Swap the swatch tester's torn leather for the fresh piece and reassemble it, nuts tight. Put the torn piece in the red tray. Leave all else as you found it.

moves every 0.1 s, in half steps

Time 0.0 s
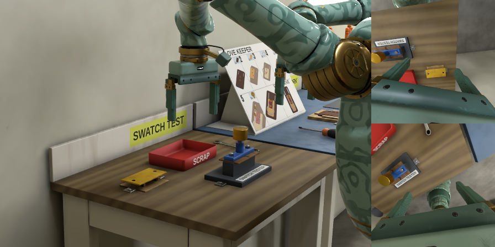C514 R573588652501600500580499560110e637529685 L505586596501600500420501440110e508504529

hold
B501500502
B504501507
R500500500 L500500500 B509502515
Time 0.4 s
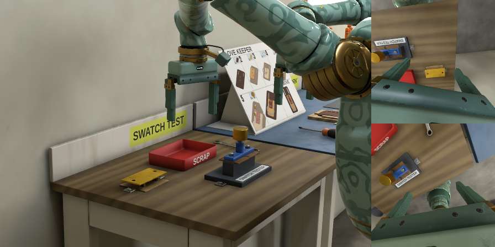C514 R572587652501600500579499561110e636529686 L504585595501600500421500439110e508504529

B514503523
B518503529
B520504534
R502498499 L502498499 B523505539
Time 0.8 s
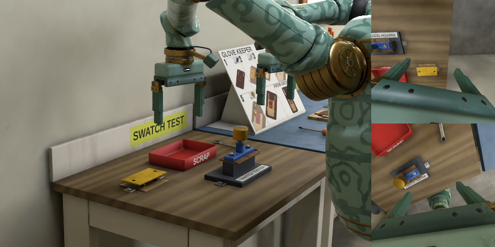C514 R558588652501600500573499568110e621529690 L495586589501600500427500432110e506504524

B524506541
B526506543
B526506543
B525505541
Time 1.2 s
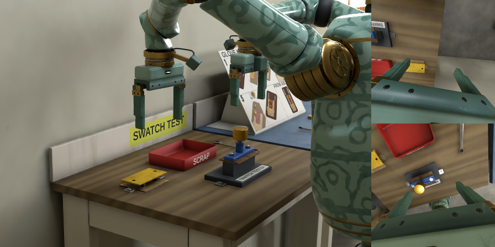C514 R539588649501600500564499577110e597529695 L485586579501600500436501423110e503504515

B523505539
B520504534
B516504529
B512503521
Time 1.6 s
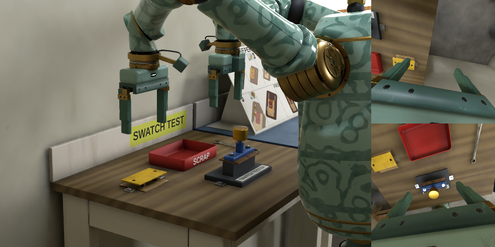C514 R525588645501600500557499582110e577529697 L478586571501600500443501418110e503504508

B509502514
B504501507
hold
hold
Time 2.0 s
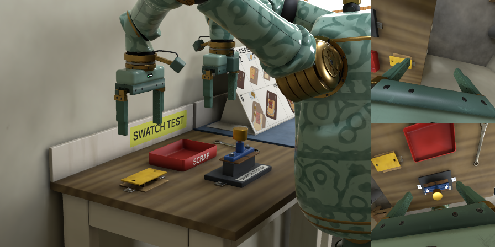C514 R523588644501600501555499583110e572529697 L477586569501600500445501417110e502504506

hold
hold
hold
hold
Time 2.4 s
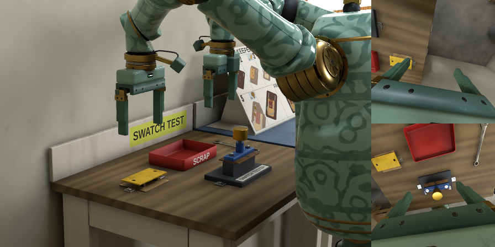C514 R523588644501600501555499583110e572529697 L477586569501600500445501417110e502504506

L501496496500498500500
L497494490502494501500
L493494483504492501500
L491492478504488501500
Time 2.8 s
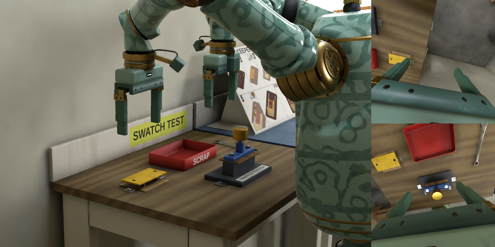C514 R523588644501600500555499583110e572529697 L476585566501600502448502414110e504505504

L492490473506486500500
L492490471508482500500e521508465
L493492469510480499500e524510462
L495492468512480499500
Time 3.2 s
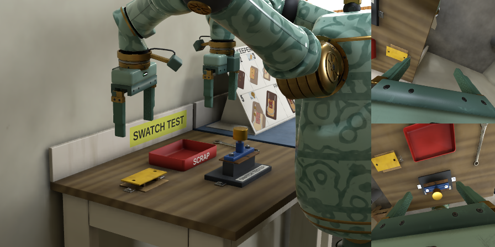C514 R523588644501600500555499583110e572529697 L474583560500600509460508409110e508507496

L497494468513480496500
L497498470515478494500
L501502475517478493500
L505506482519480492500
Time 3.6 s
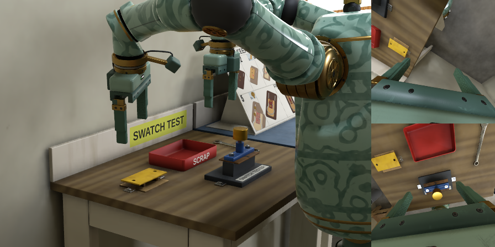C514 R523588644501600500555499583110e572529697 L474583555502598521476521405110e513514486

L507510490520480490500e517552459
L510512499521484487500e510562464
L514514511521488487500e506568469
L517516524523490485500e496572480
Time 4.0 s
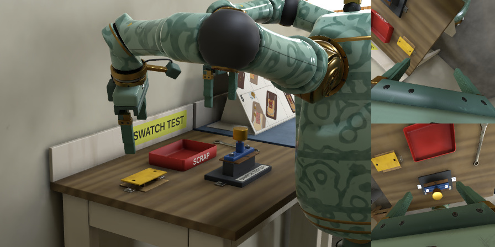C514 R523588644501600500555499583110e572529697 L476586555508593537489538408110e516527478

L521516537523494485500e490572488
L525512549523500485500e481574499
L528508561521506486500e470570511
L530504568519510486500e461562522
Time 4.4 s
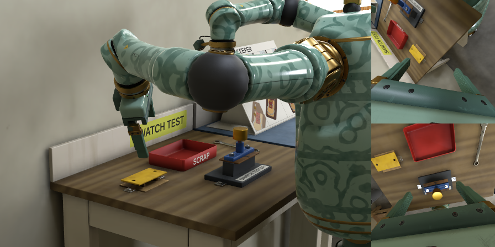C514 R523587644501600501555499583110e572529697 L481588567518584551493553415110e512542477

L532500574515514487500e457556529
L537494577512518490500e451546539
L540490578508522493500e449528546
L542486573505524496500e449516553
